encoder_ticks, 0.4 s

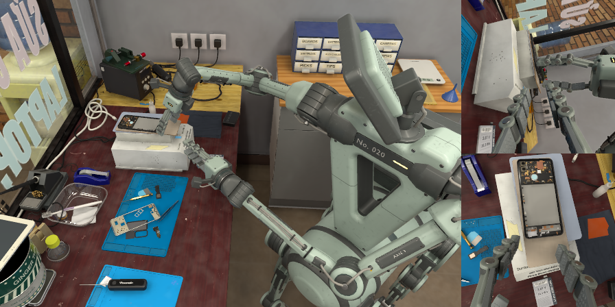R joints -42 62 68 123 -123 112 65, 313 -612 161, 13 -39 -91, -94 -35 1, 63. L joints 36 -19 -76 78 67 -16 57, 318 -491 138, -3 -100 0, 0 0 100, 27. Torso joints 254. Camera 790 231 910, -49 -55 -68, -75 66 0
1567,2749,2825,3443,653,3319,2788,63,2462,1837,1179,2940,2807,1866,2692,27,254

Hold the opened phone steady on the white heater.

1580,2788,2846,3306,676,3247,2584,84,2462,1837,1179,2940,2807,1866,2692,27,254
